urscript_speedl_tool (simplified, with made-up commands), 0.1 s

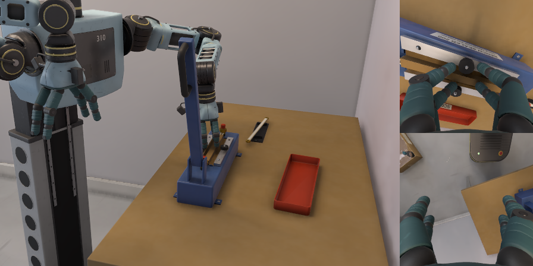R -269 336 854, 0 100 0, 57 0 82, 112, tips 19 -66 131, 19 66 131, -19 66 131, -19 -66 131. L 48 542 1248, 12 99 0, -7 1 100, 32, tips 19 24 132, 19 -24 131, -19 -24 131, -19 24 131. Base. Camera 640, 1 38 92, 100 -3 0

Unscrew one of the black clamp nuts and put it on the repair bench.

right: speedl(in_tool([0.000, 0.000, 0.000, 0.00, 0.00, 0.00]), a=5)
right: rq_move(0)
right: set_thumb([0.000, 0.000, 0.000])
right: set_index([0.000, 0.000, 0.000])
right: set_middle([0.000, 0.000, 0.000])
right: set_ring([0.000, 0.000, 0.000])
left: speedl(in_tool([-0.004, 0.001, 0.010, 0.00, 0.00, 0.00]), a=5)
left: rq_move(207)
left: set_thumb([0.000, -0.020, 0.000])
left: set_index([0.000, 0.020, 0.000])
left: set_middle([0.000, 0.020, 0.000])
left: set_ring([0.000, -0.020, 0.005])
set_base([0.000, 0.000, 0.00])
